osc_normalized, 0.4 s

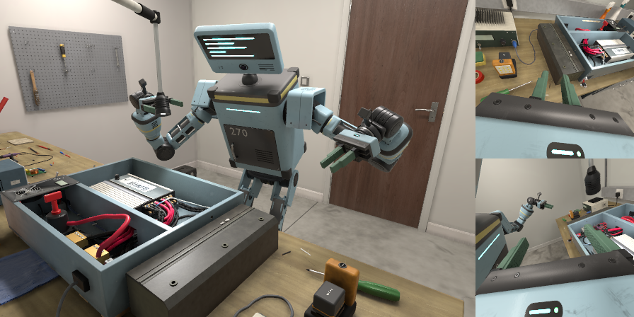R 410 -192 343, 19 98 -7, 97 -20 -11, 110. L 489 471 252, 74 -47 -49, -53 -85 2, 26. Camera 1232 655 502, -80 -51 -31, -54 84 1

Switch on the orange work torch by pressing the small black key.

[0.000, 0.000, 0.000, 0.000, 0.000, 0.000, -1.00, 0.355, 0.193, -0.164, 0.058, 0.141, 0.206, 0.52]
